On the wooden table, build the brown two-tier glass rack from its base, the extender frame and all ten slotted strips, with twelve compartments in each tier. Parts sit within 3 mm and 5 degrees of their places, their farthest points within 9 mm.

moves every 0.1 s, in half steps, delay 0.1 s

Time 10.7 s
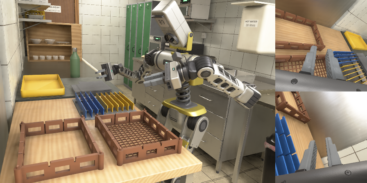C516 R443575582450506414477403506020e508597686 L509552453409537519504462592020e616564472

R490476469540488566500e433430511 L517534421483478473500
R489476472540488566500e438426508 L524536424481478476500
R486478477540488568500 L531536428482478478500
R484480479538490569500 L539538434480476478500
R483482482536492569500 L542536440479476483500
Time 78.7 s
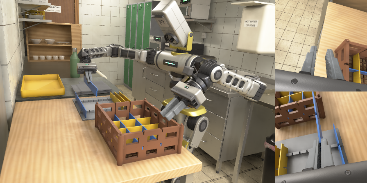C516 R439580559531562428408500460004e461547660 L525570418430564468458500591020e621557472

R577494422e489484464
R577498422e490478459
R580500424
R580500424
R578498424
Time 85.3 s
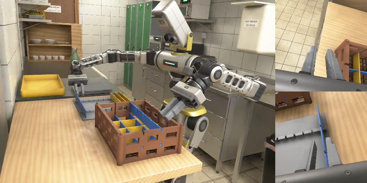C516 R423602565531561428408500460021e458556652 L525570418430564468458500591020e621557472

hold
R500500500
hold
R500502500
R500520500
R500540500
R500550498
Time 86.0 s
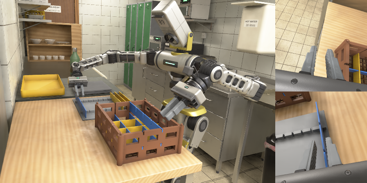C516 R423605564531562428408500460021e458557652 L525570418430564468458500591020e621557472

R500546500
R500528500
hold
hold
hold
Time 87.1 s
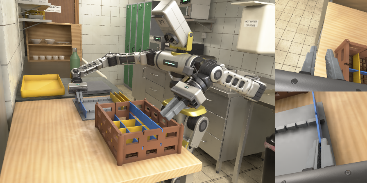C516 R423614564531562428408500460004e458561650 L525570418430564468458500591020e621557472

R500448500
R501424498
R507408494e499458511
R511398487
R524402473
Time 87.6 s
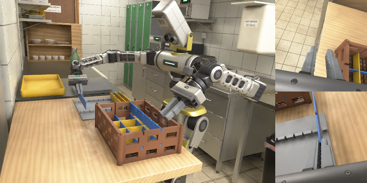C516 R423599564531562428408500460004e458555653 L525570418430564468458500591020e621557472

R536416456
R549438440
R560466427
R567486421
R568496419e492486461
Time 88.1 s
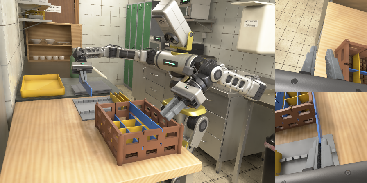C516 R434580551531562428408500460004e458547650 L525570418430564468458500591020e621557472

R570498418e492484454
R570500418e493488448
R568500419e496484443
R568500419e497486439
R568500419e500488434
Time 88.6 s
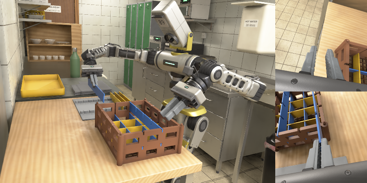C516 R452579529531562428408500460004e456543637 L525570418430564468458500591020e621557472

R568500419e504484427
R568500419
R568498419
R568500419
R568500419
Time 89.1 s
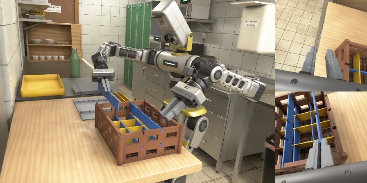C516 R470579506531562428408500460004e457539618 L525570418430564468458500591020e621557472

R568500419
R568500419
R563504424
R557512432
R542518448
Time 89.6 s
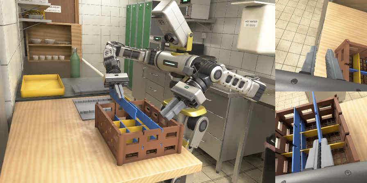C516 R488580484531562428408500460004e465538596 L525570418430564468458500591020e621557472

R524520471
R510514489
hold
R500502500
hold
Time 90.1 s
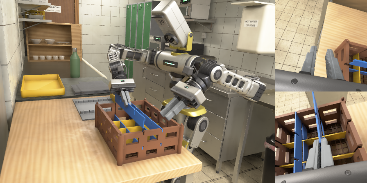C516 R495584477531562428408500460004e470540588 L525570418430564468458500591020e621557472

hold
hold
R500506500
R500516500e501504496
R500530500e500512498
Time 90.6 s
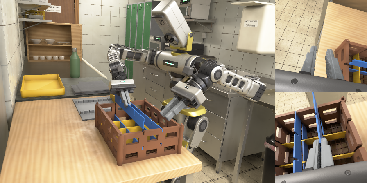C516 R494585477531562428408500460004e470540588 L525570418430564468458500591020e621557472

R498540500e499520496
R500546500e500524494
R500544500
R500538502
R500528502
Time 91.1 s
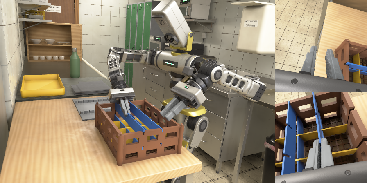C516 R494596477531562428408500460004e470545587 L525570418430564468458500591020e621557472

R500514500
R500504500
hold
R500504500502500500500
hold
hold
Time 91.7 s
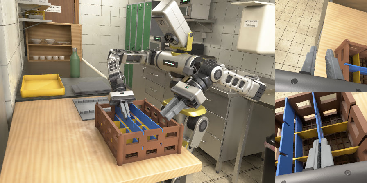C516 R494598477531561428408500460004e470547586 L525570418430564468458500591020e621557472

R500504500502500500517
hold
hold
hold
R500496500 L499500502
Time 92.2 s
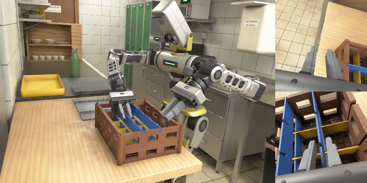C516 R494599477532562428408501460021e470548586 L525570418430564468458500591020e621557472

R500478500 L494500516503504503500
R499458502 L489502536505510511500
R490434511498502500500 L483500554506514517500
R479420524500504500500 L479500569507518521500
R459426543500510500500 L472502584508524523500
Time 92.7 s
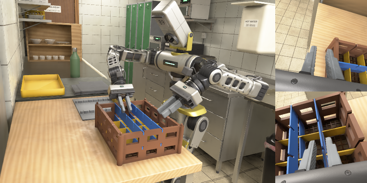C516 R493588478531561427408500461021e469542588 L522570427423559476465493594020e624557474

R444442562500516500500 L469502590508528523500
R432462573500522500500 L468504595508528523500
R427476578502524500500 L471504596505528521500
R426488581502524500500 L470506601505530521500
R423492579502524500500e492458581 L469506603503532520500
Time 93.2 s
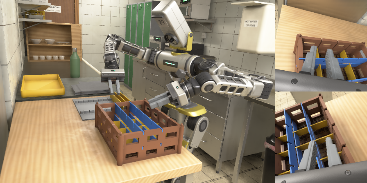C516 R477576496518562423402500478021e463527607 L514571452409542500492482598020e631556476

R423496579502524500500 L467508605503532518500
R426496581502524500500 L470508607500532516500
R426496583502524500500 L470510609499534513500
R424494581500526500500 L470510607497534511500e468528489
R424496581500526500500e503498576 L470512607496534509500
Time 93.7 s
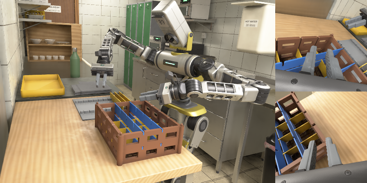C516 R457574519500562422400501501021e462519628 L506573480408528528524483595020e629561476

R426496581502524501500e498520581 L470514607494532508500
R424496583502524501500e494540582 L470516607493532506500
R424494581502524500500e496548582 L471518604493532504500
R424496581502526500500e500550574 L473520604492532502500
R424496583502526500500 L473522604489532499500
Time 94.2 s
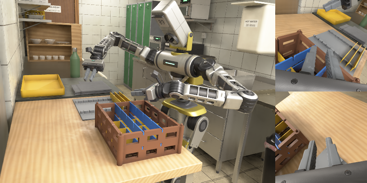C516 R437573541482563424403501524021e462525650 L498578509419526553552490585020e616570473

R424496583502524500500 L471522604487532497500
R424494583500524500500 L470522603487532497500
R426496583500526500500 L472526600486530495500
R424496583502526501500 L471528598486528493500
R425494585502524501500 L471530598483526492500
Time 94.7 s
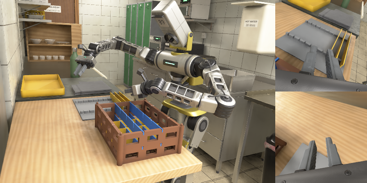C516 R417572564465564431411501546021e466533666 L491584537438535570574498567020e594577473

R425494585500524500500 L471530598481526490500
R427494585500524500500 L471532596481524488500
R428496582502522500500 L470534592478524487500
R434496575502516500500 L469536590476520488500
R444496564500508500500 L469538590476516488500
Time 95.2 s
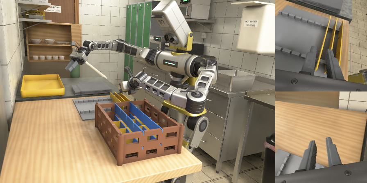C516 R397570586452564441422500563021e470539674 L483593563460554574588500548020e566576480

R460498545500504502500 L469540588474514486500e400468561
R477498524 L469538582474510486500e406462567
R490498509 L472534569474506488500
L477530555477502491500
R502500500 L482524542482500494500
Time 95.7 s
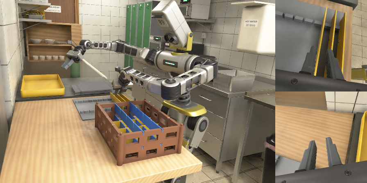C516 R390570595450564442424500565021e471540675 L475603584474574562592499539020e541568496

L487516528486498495500
L493508514
hold
hold
hold
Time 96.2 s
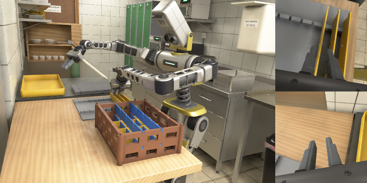C516 R390570595450564442424500565021e471540676 L473606589476579556592500540020e534565505

L500520500
L500540500
L500550500
L500546500
L500530502
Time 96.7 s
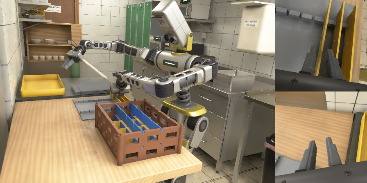C516 R390570595450564442424500565021e471540676 L473614589476579556592500540020e535569505

hold
hold
hold
L500500498498500500480
hold
hold
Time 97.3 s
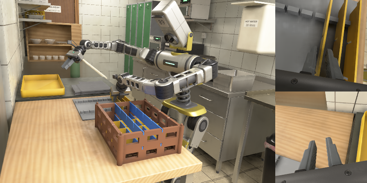C516 R390570595450564442424500565021e471540676 L473616589476579556592500540004e535571506

hold
L500490500
L500470500
L500444500
L501420498
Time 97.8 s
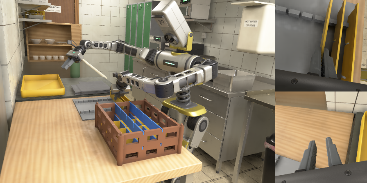C516 R390570595450564442424500565021e471540676 L473612589476580555592500540003e535569505

L502404491502498500500
L506398482502492500500
L510404465500482500500
L513418445500472500500
L519442427500466500500
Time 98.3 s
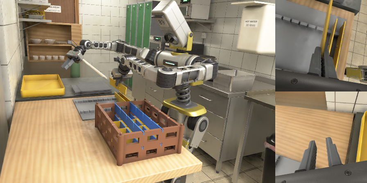C516 R390570595450564442424500565021e471540676 L474587583470579553588500548003e535556501

L524470415500464500500
L526488409500462500500
L525498405500462500500
L525500405500464498500
L527502404500464498500
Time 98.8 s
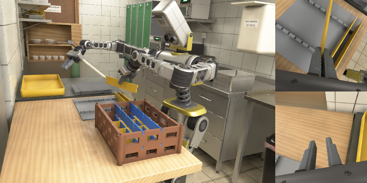C516 R390570595450564442424500565021e471541676 L481581560454579540566500575003e550550485

L527500404500464500500
L527500404500462500500
L527500404500462500500
L529502404500464500500
L529502404500464498500e569496478
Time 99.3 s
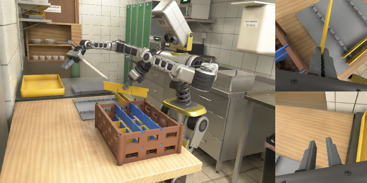C516 R390570595450564442424500565021e471541676 L488581534443579523537500593003e569550473

L529500404500462498500e566492483
L529500404500462500500e567492487
L531500403500464500500
L531500403500464500500
L529500404498462500500
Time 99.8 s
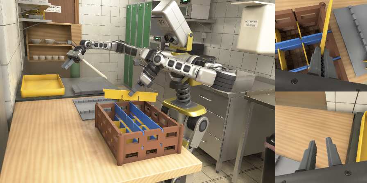C516 R390570595450564442424500565021e471541676 L496581508439579503503499600003e588549469

L529500404498462500500
L531500403500462500500
L533500403500464500500
L534502398500468498500
L533506403500476500500
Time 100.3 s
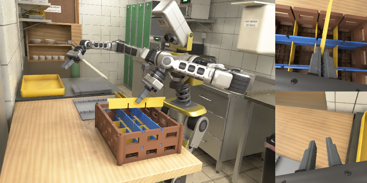C516 R390570595450564442424500565021e471541676 L504582482442579482469500595003e602550468

L530512414500486500500
L523516436
L513520464498498500500
L504516484
L501508496e502496500
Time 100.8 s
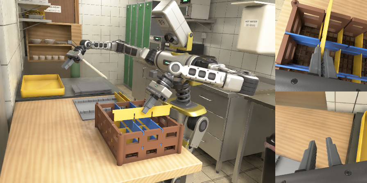C516 R390570595450564442424500565021e471541676 L510586464444579476461500592003e611552470

Le500492500
hold
hold
L500508502502500500500
L500516502
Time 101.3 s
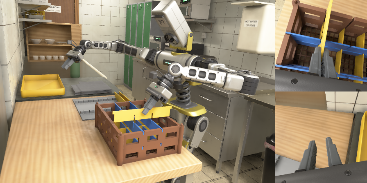C516 R390570595450564442424500565021e471540676 L510586464444579476461500592003e612551470

L500530500
L500540500
L500544500
L500542500
L500536502
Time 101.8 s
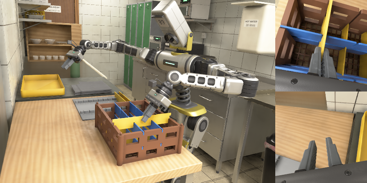C516 R390570595450564442424500565021e471540676 L510595464444579476460500592003e612554470

L500530500
L500516500
hold
hold
L500502500500500500517
hold
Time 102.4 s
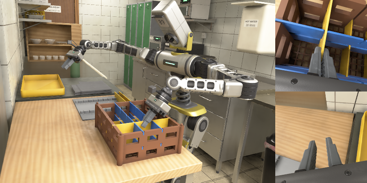C516 R390570595450564442424500565021e471540676 L510600464444579476460500592003e612555470

hold
hold
L500486500
L500468500
L496450516500502500500
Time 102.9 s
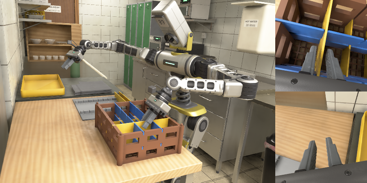C516 R390570595450564442424500565021e471540676 L510600464444579476460500592020e612555470

L489442544500506500500
L480448573500514500500
L474468591500526502500e469486493
L472484600503534503500
L472494602503536503500
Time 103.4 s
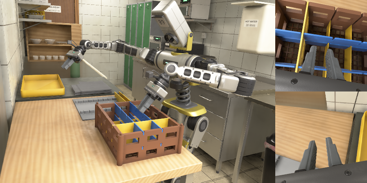C516 R390570595450564442424500565021e471541676 L506587478441579482471499596020e608552469

L472498600501538504500
L472500600501538504500
L474500602503538503500
L476500599503538503500
L476500599501538504500e445496502
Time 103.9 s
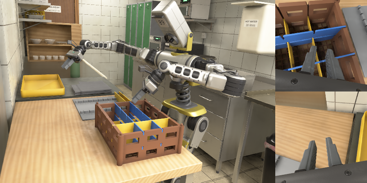C516 R390570595450564442424500565021e471541676 L499586505437577505505497600020e597553468

L476500599501538504500e439494505
Re500494500 L476498601501538504500e434502509
L476498599501538504500
L476500599503538503500
L478502599502536501500
